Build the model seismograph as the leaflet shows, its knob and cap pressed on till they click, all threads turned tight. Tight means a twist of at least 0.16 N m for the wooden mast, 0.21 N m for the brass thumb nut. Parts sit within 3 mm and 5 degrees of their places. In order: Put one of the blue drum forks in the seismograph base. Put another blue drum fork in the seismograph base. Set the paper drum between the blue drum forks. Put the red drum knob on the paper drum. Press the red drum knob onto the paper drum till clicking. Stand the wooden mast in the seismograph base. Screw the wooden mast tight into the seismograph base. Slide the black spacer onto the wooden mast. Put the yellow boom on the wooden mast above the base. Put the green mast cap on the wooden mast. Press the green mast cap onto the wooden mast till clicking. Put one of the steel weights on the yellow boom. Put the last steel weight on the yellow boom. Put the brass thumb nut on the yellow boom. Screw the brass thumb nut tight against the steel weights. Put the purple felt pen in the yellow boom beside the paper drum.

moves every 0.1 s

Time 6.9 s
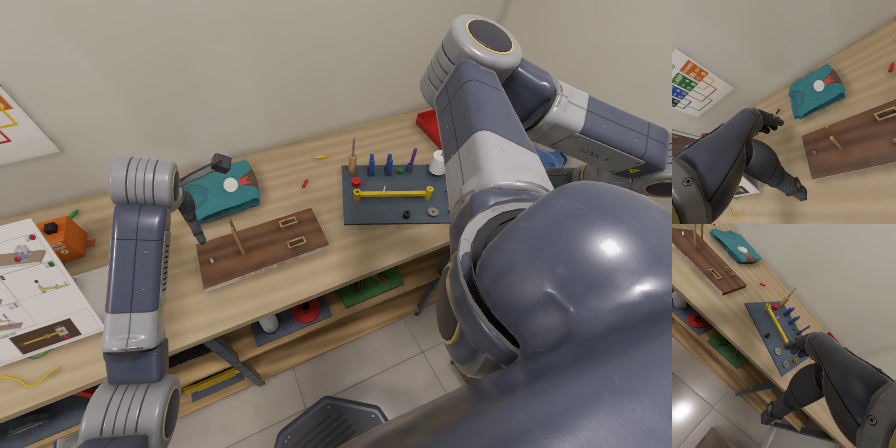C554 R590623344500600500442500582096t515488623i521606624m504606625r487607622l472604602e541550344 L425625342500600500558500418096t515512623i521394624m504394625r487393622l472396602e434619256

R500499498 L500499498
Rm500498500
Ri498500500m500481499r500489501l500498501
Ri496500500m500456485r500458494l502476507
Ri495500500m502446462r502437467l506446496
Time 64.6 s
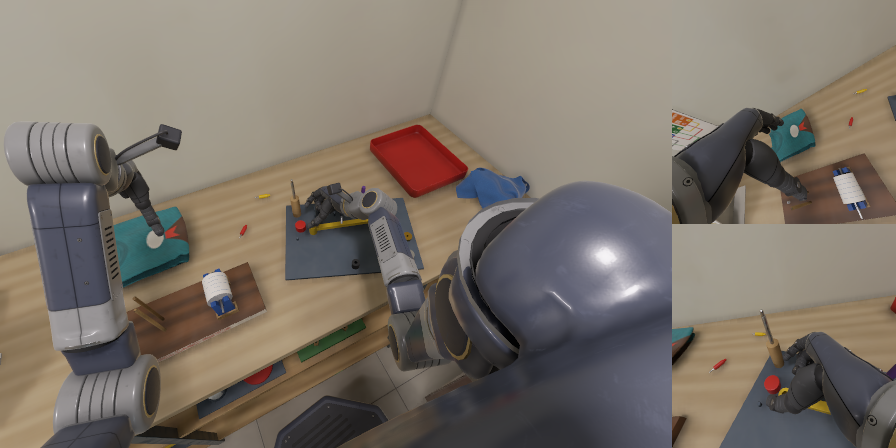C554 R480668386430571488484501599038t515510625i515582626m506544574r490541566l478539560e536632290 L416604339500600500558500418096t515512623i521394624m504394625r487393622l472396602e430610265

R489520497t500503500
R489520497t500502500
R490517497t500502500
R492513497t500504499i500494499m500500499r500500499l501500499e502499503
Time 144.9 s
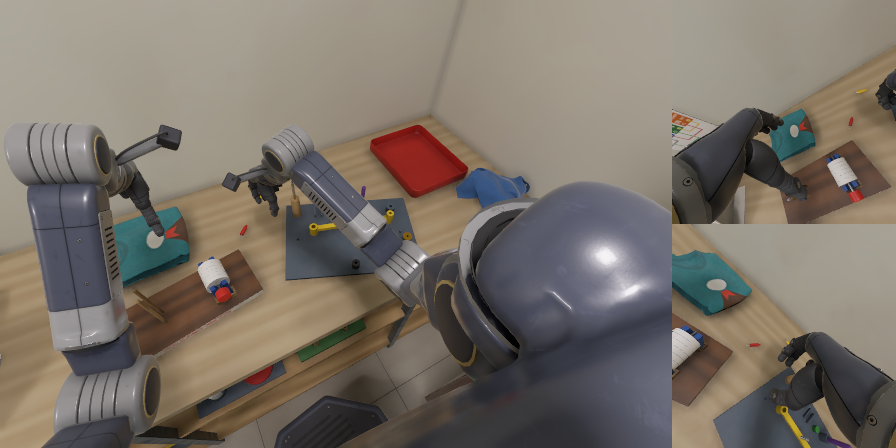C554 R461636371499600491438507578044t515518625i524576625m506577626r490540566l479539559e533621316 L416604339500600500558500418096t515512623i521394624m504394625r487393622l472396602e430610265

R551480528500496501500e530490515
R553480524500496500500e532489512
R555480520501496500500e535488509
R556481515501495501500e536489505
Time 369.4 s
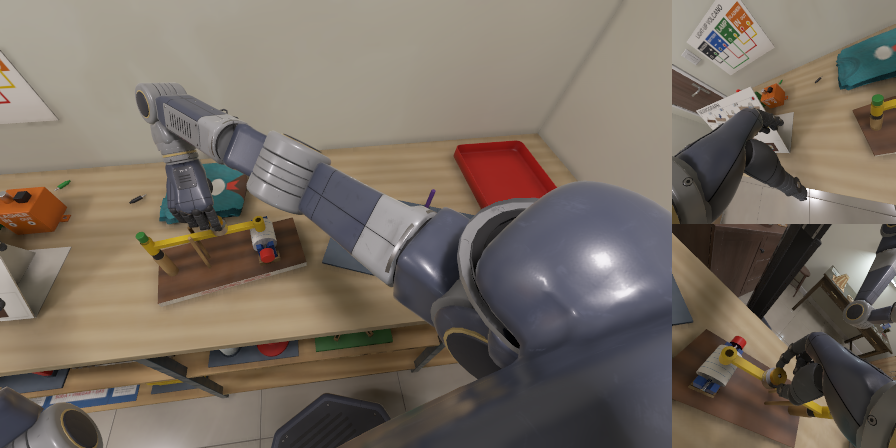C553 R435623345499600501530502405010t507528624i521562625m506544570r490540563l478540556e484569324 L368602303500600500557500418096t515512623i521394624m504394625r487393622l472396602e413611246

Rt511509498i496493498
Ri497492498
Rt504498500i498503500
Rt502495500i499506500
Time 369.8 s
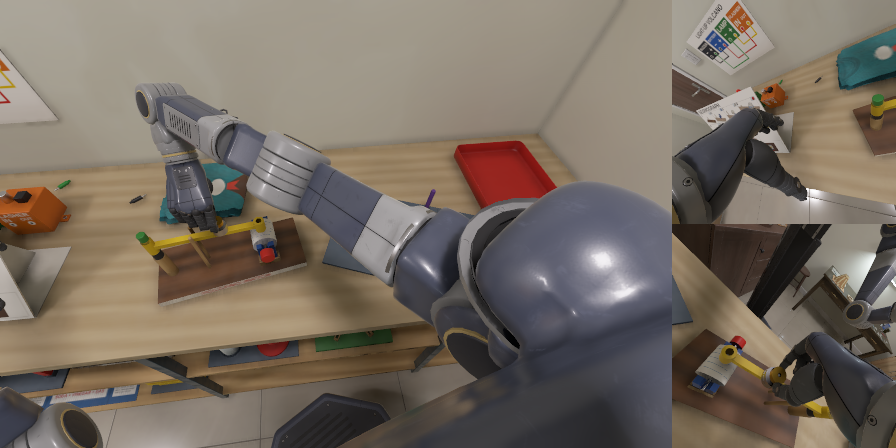C553 R435623345499600501530502405012t513527625i515564625m506544570r490540563l478540556e484569324 L368602303500600500557500418096t515512623i521394624m504394625r487393622l472396602e413611246

Ri501505500
Rt495498500i506502500
Rt488502500i511498500
Rt485506500i514494500
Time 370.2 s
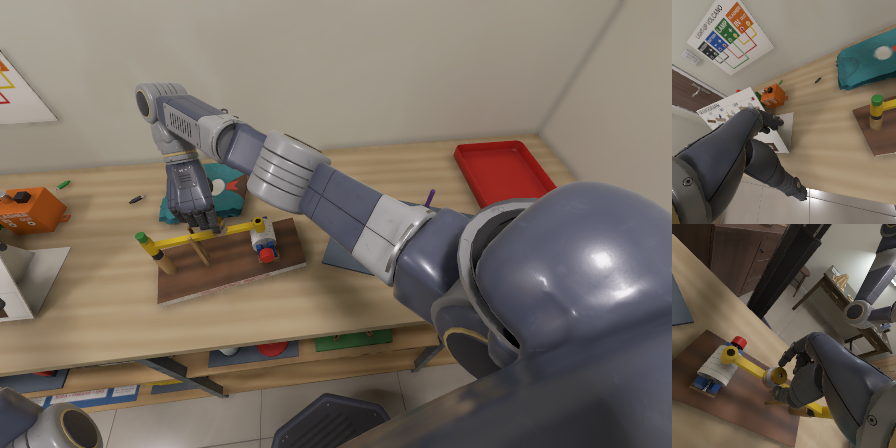C553 R438620343499600501530502405018t508523625i522568626m506544570r490540563l478540556e487566322 L371599301500600500558500418096t515512623i521394624m504394625r487393622l472396602e416608244

Rt489508500i511492500
Rt497509499i504492499
Rt504510499i496491498
Rt508511499i493490497
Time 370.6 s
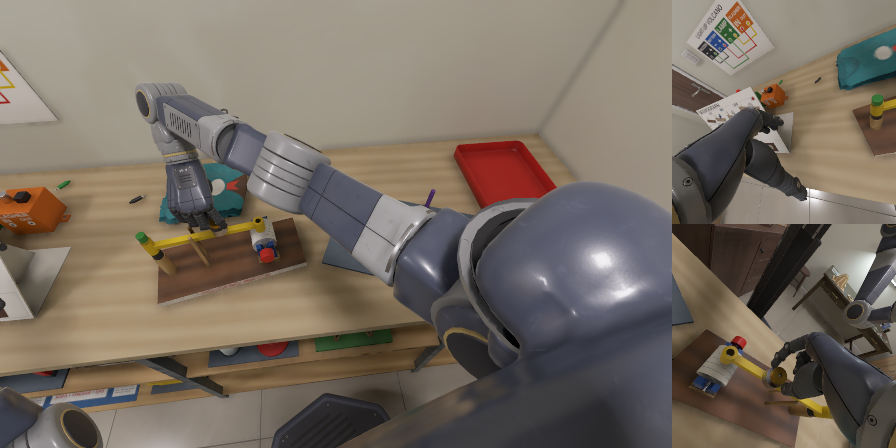C553 R438620343499600501530502405003t500533624i531558625m506544570r490540563l478540556e487566322 L371599301500600500558500418096t515512623i521394624m504394625r487393622l472396602e416608244

Rt509506500i495493498
Rt509505500i496493498
Rt509504500i495494498
Rt510505499i494494497
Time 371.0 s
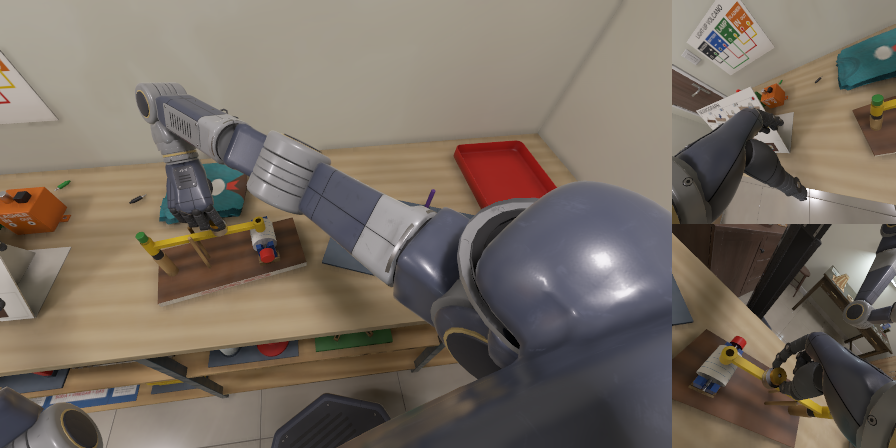C553 R438620343499600501531502405005t503532625i528560626m506544570r490540563l478540556e487566322 L371599301500600500558500418096t515512623i521394624m504394625r487393622l472396602e416608244

Rt510505498i493494497
Rt511506498i493493497
Rt511507498i494493498
Rt510509498i495492498
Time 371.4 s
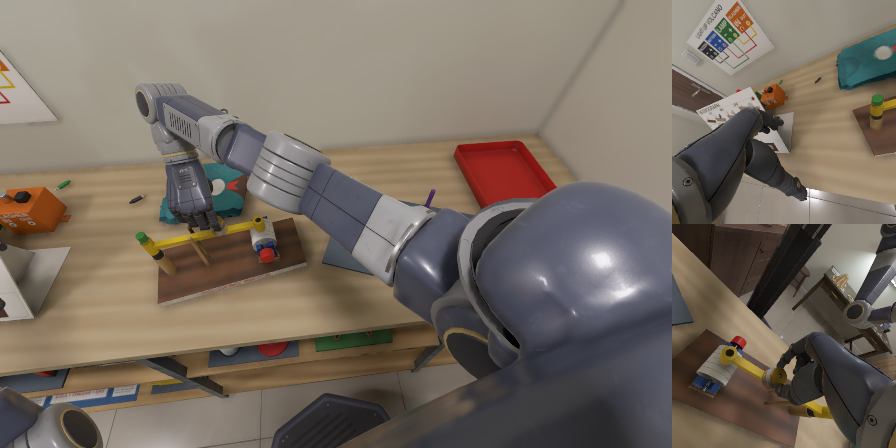C553 R435623345499600501530502405011t509527625i520562625m506544570r490540563l478540556e484569324 L368602303500600500557500418096t515512623i521394624m504394625r487393622l472396602e413611246

Rt508510497
Rt503499500i497501500
Rt502496500i499504500
Rt501496500i499506500
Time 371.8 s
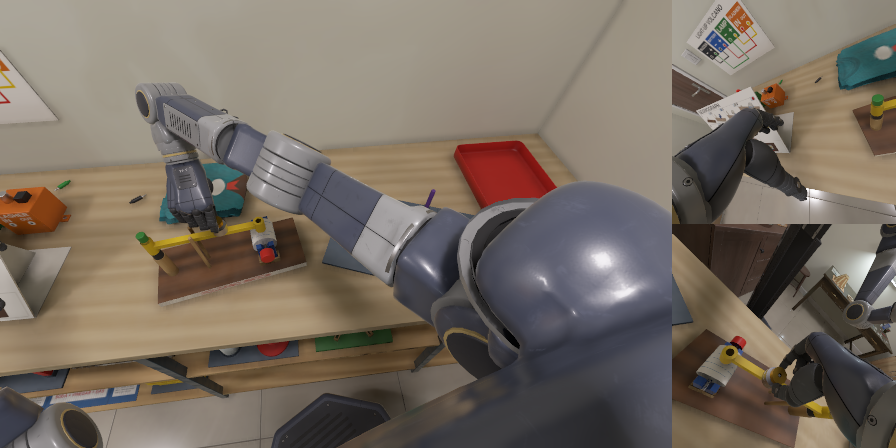C553 R435623345499600501530501405014t514525625i515565626m506544570r490540563l478540556e484569324 L368602303500600500557500418096t515512623i521394624m504394625r487393622l472396602e413611246

Rt497497500i503504500
Rt490500500i509500500
Rt486505500i514495500
Rt486508500i513493500
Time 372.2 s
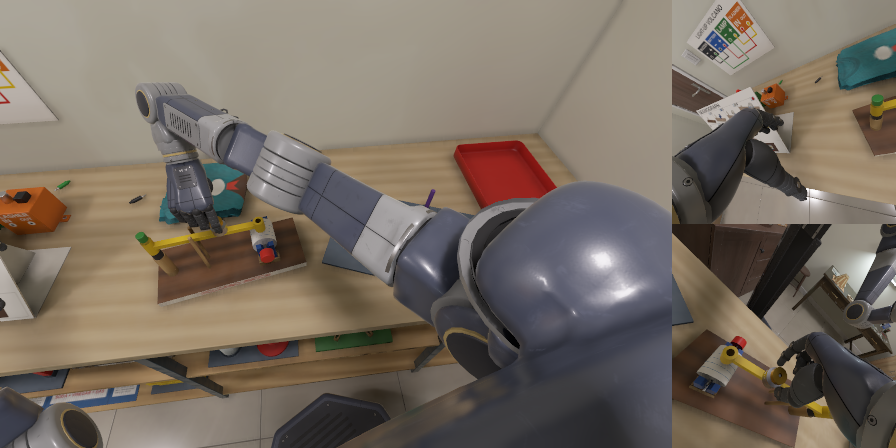C553 R438620343499600501530502405017t505524625i525567626m506544570r490540563l478540556e487566322 L371599301500600500558500418096t515512623i521394624m504394625r487393622l472396602e416608244

Rt493509499i506492499
Rt502509499i499491498
Rt508510499i495490497
Rt508509500i494491498
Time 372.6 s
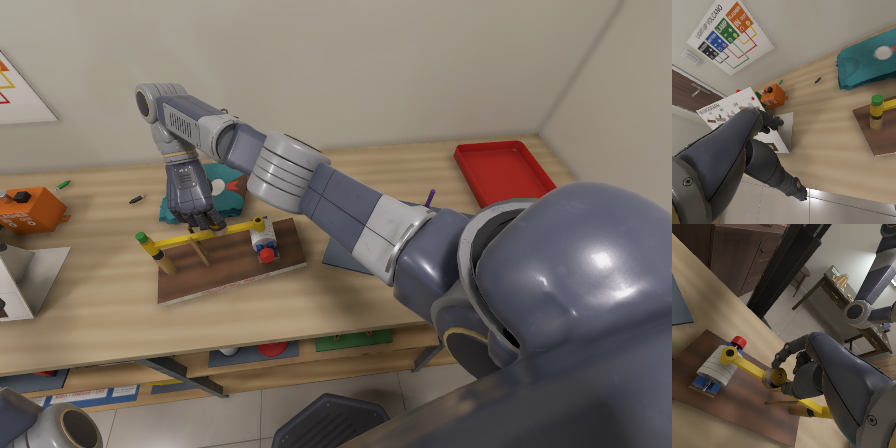C553 R435623345499600501530502405002t500534624i530557625m506544570r490540563l478540556e484569324 L368602303500600500557500418096t515512623i521394624m504394625r487393622l472396602e413611246

Rt508505500i495494498
Rt508504500i495494498
Rt510504499i495494497
Rt510505499i494495498
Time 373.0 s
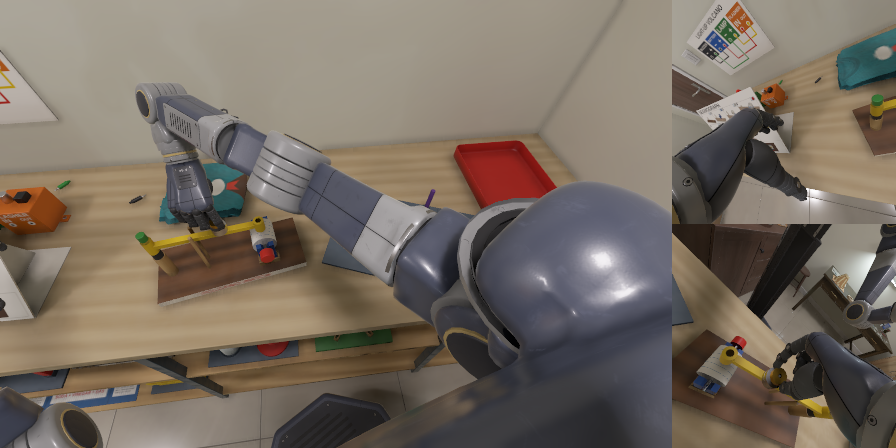C553 R438620343499600501531502405005t503532625i527559625m506544570r490540563l478540556e487566322 L371599301500600500558500418096t515512623i521394624m504394625r487393622l472396602e416608244

Rt511505498i494495497
Rt511507498i494494497
Rt511508497i495493497
Rt510509498i495492498
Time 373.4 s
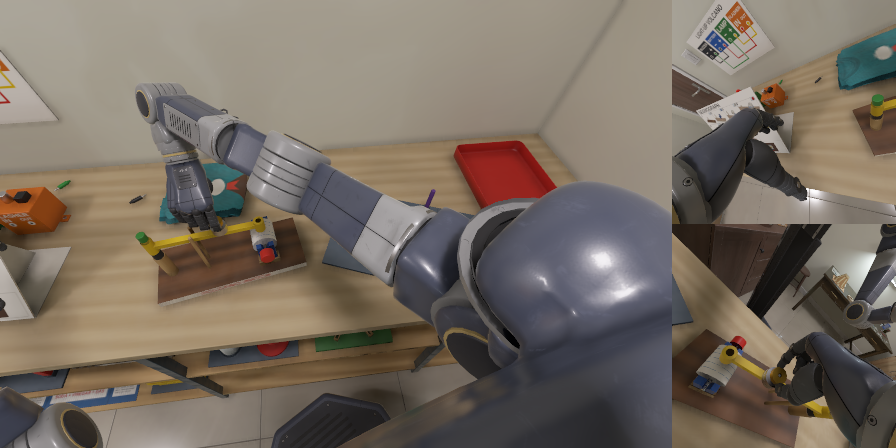C553 R435623345499600501530502405011t510528625i519563625m506544570r490540563l478540556e484569324 L368602303500600500557500418096t515512623i521394624m504394625r487393622l472396602e413611246

Ri497492498
Rt503498500i498503500
Rt501495500i499506500
Rt499496500i501505500
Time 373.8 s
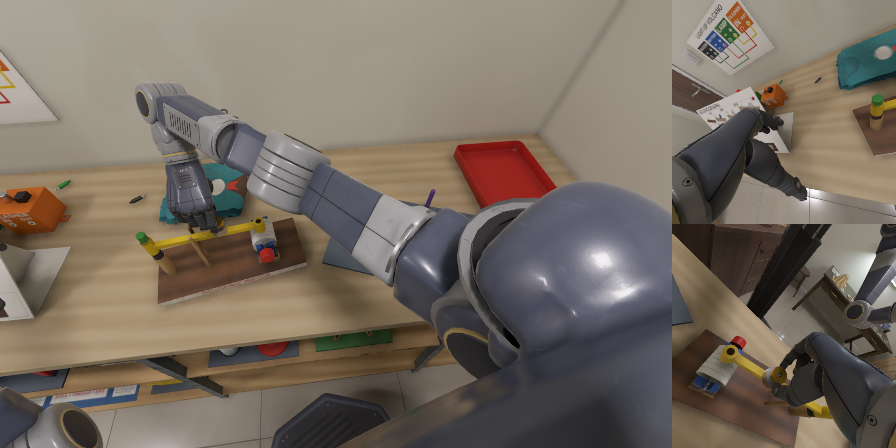C553 R438620343499600501531502405015t514525625i515566625m506544570r490540563l478540556e487566322 L371599301500600500558500418096t515512623i521394624m504394625r487393622l472396602e416608244

Rt493498500i507502500
Rt487503500i512497500
Rt485507500i514493500
Rt490508500i509492500
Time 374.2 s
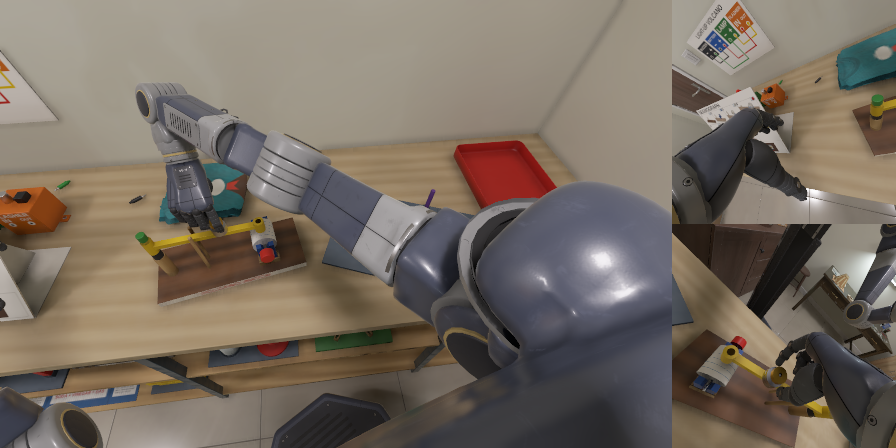C553 R438620343499600501530502405014t502526625i528565626m506544570r490540563l478540556e487566322 L371599301500600500558500418096t515512623i521394624m504394625r487393622l472396602e416608244

Rt498509499i502492499
Rt506510499i496491498
Rt509510499i494490498
Rt508505500i495493498
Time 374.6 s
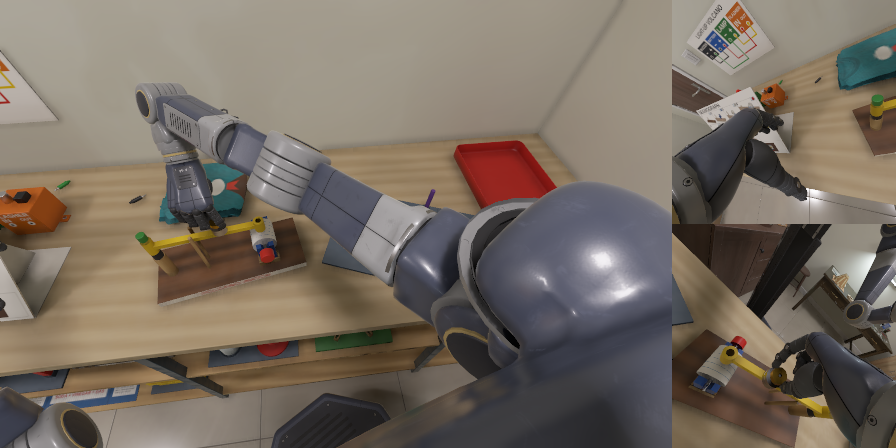C553 R435623345499600501530502405002t501534624i529558625m506544570r490540563l478540556e484569324 L368602303500600500557500418096t515512623i521394624m504394625r487393622l472396602e413611246

Rt508504500
Rt509504499i495494497
Rt510505499i494495498
Rt511505498i494495497
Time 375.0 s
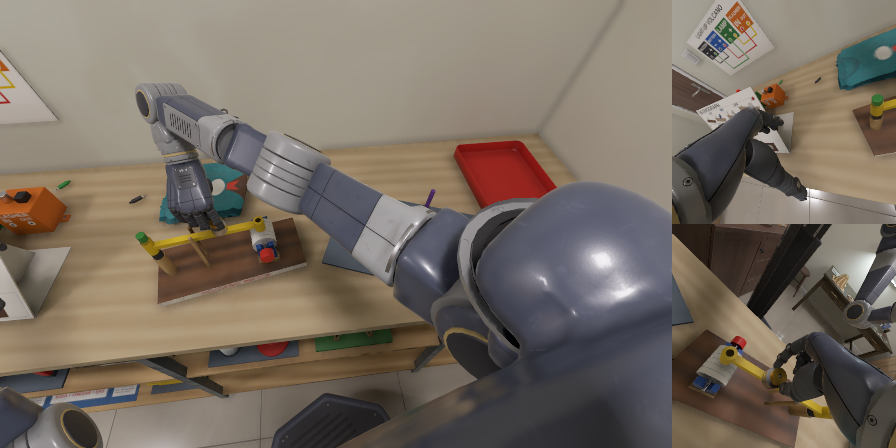C553 R438620343499600501531502405006t503531624i525560625m506544570r490540563l478540556e487566322 L371599301500600500558500418096t515512623i521394624m504394625r487393622l472396602e416608244

Rt512507498i494494497
Rt511508498i494494497
Rt511509498i495493498
Ri497492498
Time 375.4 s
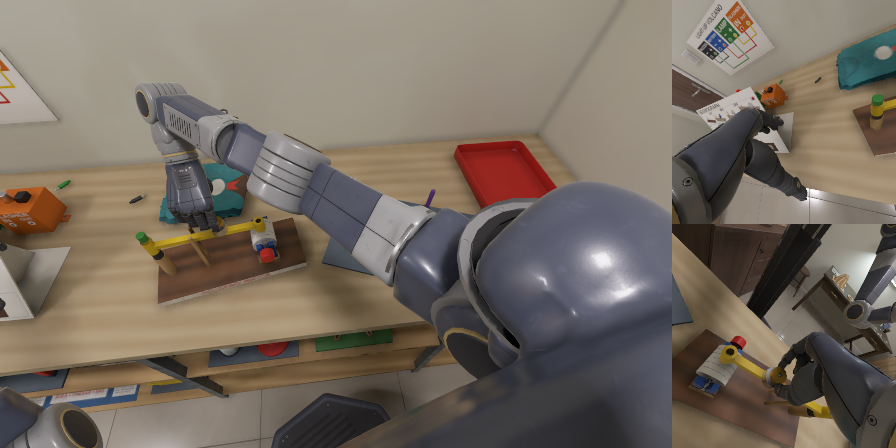C553 R435623345499600501530502405012t511527625i517563625m506544570r490540563l478540556e484569324 L368602303500600500557500418096t515512623i521394624m504394625r487393622l472396602e413611246

Rt504499500i497502500
Rt502496500i499505500
Rt501495500i500505500
Rt497497500i505503500
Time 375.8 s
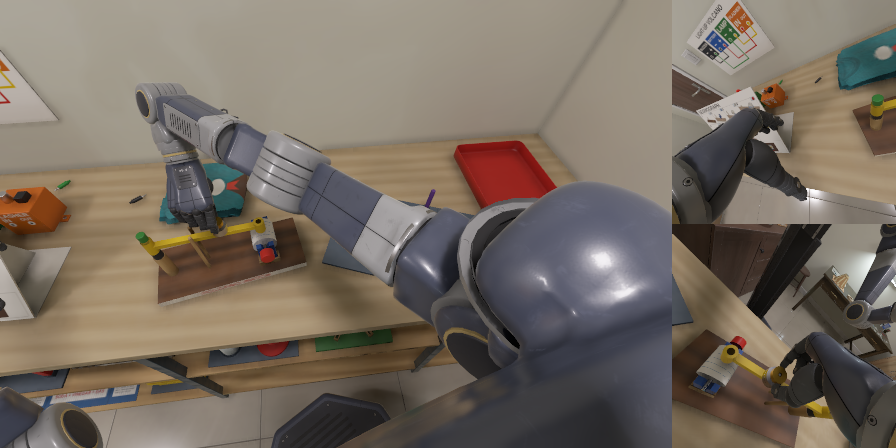C553 R438620343499600501530502405017t514524625i515568625m506544570r490540563l478540556e487566322 L371599301500600500558500418096t515512623i521394624m504394625r487393622l472396602e416608244

Rt490501500i511499500
Rt485506500i514494500
Rt487508500i512492500
Rt495509499i505492499
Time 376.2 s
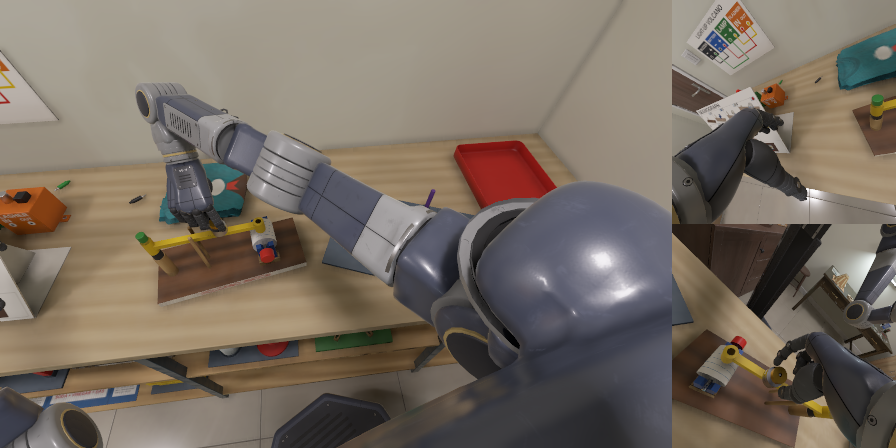C553 R438620343499600501530502405012t499527625i530563626m506544570r490540563l478540556e487566322 L371599301500600500558500418096t515512623i521394624m504394625r487393622l472396602e416608244

Rt503510499i498491498
Rt508510499i494490498
Rt509506500i494492498
Ri495493498
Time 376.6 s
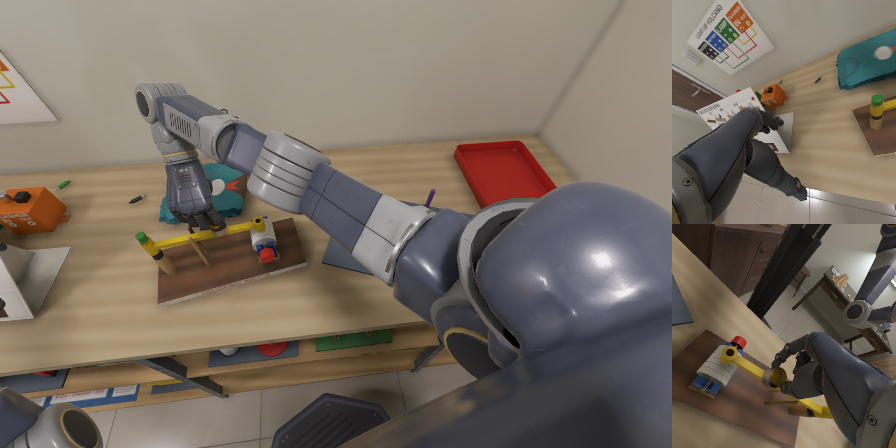C553 R435623345499600501530502405003t501534624i529558625m506544570r490540563l478540556e484569324 L368602303500600500557500418096t515512623i521394624m504394625r487393622l472396602e413611246

Rt509505500i495494498
Rt510505499i494494497
Rt511505498i493494497
Rt511506498i493494497
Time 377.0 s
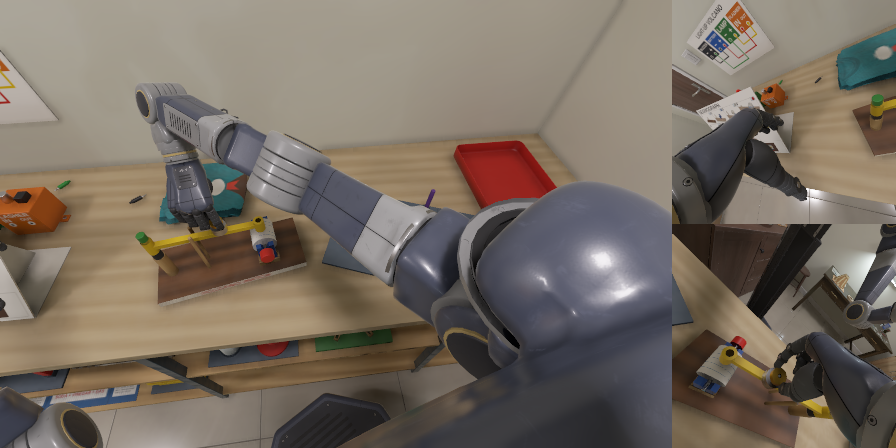C553 R438620343499600501531502405007t504530625i525561625m506544570r490540563l478540556e487566322 L371599301500600500558500418096t515512623i521394624m504394625r487393622l472396602e416608244

Rt512507498i494494497
Rt511509498i495493498
Rt510510498i496492498
Rt505500500i497502500
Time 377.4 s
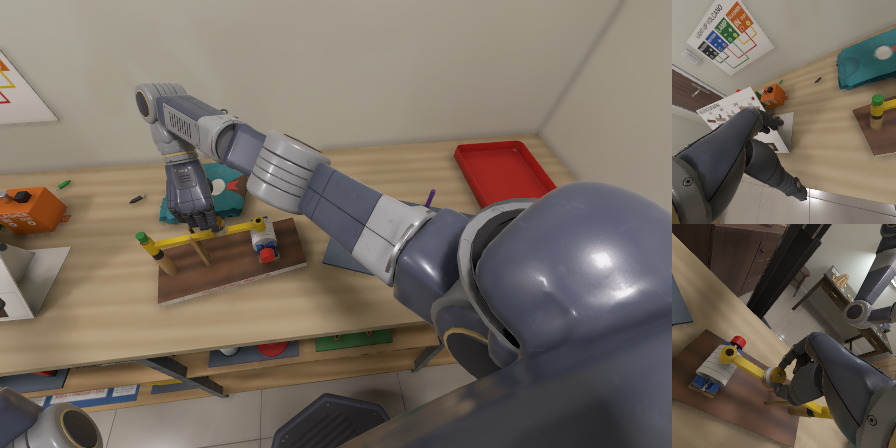C553 R435623345499600501530502405011t512527625i516563626m506544570r490540563l478540556e484569324 L368602303500600500557500418096t515512623i521394624m504394625r487393622l472396602e413611246

Rt503497500i499504500
Rt502495500i500505500
Rt499496500i502503500
Rt492499500i508501500
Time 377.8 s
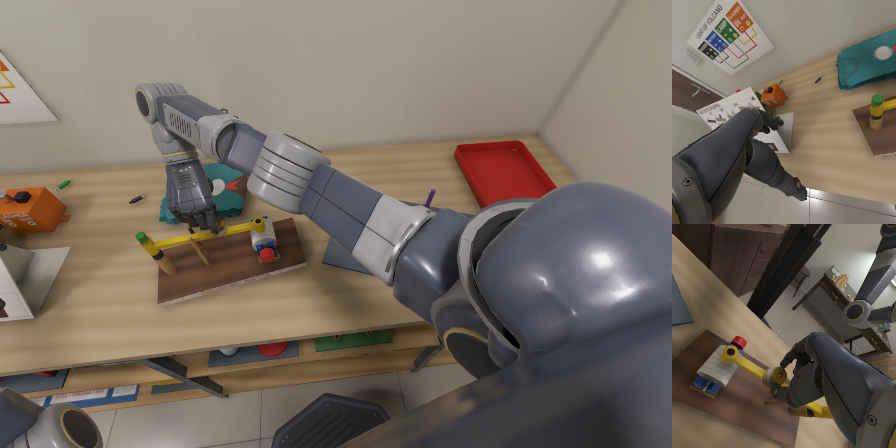C553 R438620343499600501530502405018t514523625i516568626m506544570r490540563l478540556e487566322 L371599301500600500558500418096t515512623i521394624m504394625r487393622l472396602e416608244

Rt486504500i513496500
Rt486508500i514493500
Rt492509499i508492499
Rt500509499i500492499
